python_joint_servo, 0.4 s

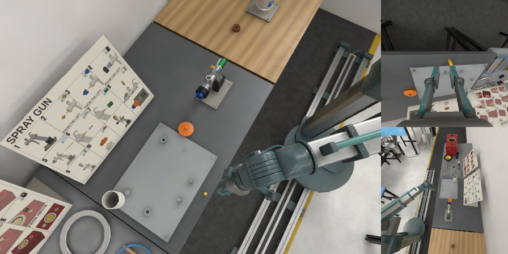R joints 43 87 79 79 1 -69 40, 552 -471 93, 23 -20 -95, 97 14 21, 23. Torso joints 655. Base. Camera 653 -533 856, -27 -16 -95, -51 86 0
arm.servo_j([0.758, 1.524, 0.079, 0.079, 0.013, -1.210, 0.696])
arm.gripper.move(0.023)
torso.move(0.655)
base.move(0.000, 0.000, 0.000)

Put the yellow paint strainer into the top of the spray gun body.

arm.servo_j([0.730, 1.478, 0.096, 0.096, -0.059, -1.138, 0.261])
